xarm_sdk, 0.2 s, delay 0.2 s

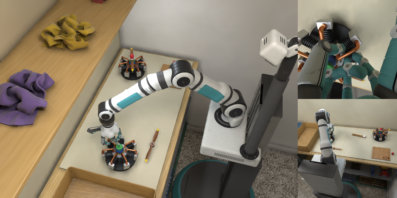R 632 237 116, -3 0 -100, -44 -90 1, 23, tips 0 -20 146, 112 -36 129, 11 16 147, -11 16 147, 20 7 93. Base. Camera 173 1082 1487, 19 -64 -74, -96 -28 0
arm.set_servo_cartesian([632.3, 236.9, 116.1, 179.1, 1.3, -26.2])
arm.set_gripper_position(124)
arm.move_thumb(0.0, -19.8, 145.8)
arm.move_index(112.1, -36.4, 129.2)
arm.move_middle(11.3, 15.6, 146.8)
arm.move_ring(-11.4, 15.7, 147.0)
arm.move_little(19.9, 6.6, 93.3)
base.move(0.0, 0.0, 0.0)

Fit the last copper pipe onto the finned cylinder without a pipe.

arm.set_servo_cartesian([632.6, 236.8, 119.6, 179.1, 1.3, -26.2])
arm.set_gripper_position(110)
arm.move_thumb(0.0, -18.7, 147.0)
arm.move_index(111.1, -35.8, 129.3)
arm.move_middle(11.3, 15.1, 146.9)
arm.move_ring(-10.4, 14.7, 146.8)
arm.move_little(20.0, 6.6, 94.0)
base.move(0.0, -0.2, 0.0)
